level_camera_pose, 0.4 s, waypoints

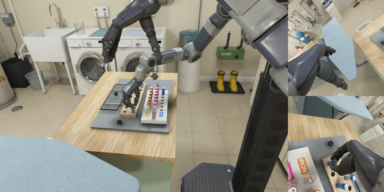R -86 551 856, 0 100 0, -86 0 -51, 10, tips 15 31 125, 24 55 126, 6 59 125, -10 40 66, -21 39 60. L -31 156 464, 0 100 0, 99 0 -15, 96, tips 15 12 123, 21 -106 124, 4 -106 125, -13 -107 122, -28 -104 102. Base. Camera 627, -2 50 86, 100 5 0
R479638464500600500414500449010t500500500i500500500m500500500r500500500l500500500 L492539366500600500599500485096t500500500i500500500m500500500r500500500l500500500 B500500500

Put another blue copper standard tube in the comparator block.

R479636464500600500414500449000t501511498i499498498m500495498r500500496l501500497
